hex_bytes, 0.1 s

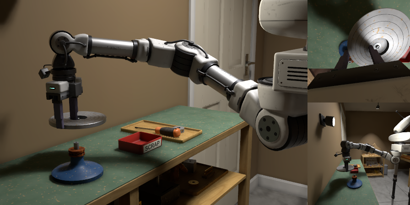R -250 271 1038, 1 100 2, 37 -2 93, 58. Base. Camera 405, 0 21 98, 100 1 0

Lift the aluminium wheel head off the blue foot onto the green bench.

86F88F8C37F47EA85A957800800800
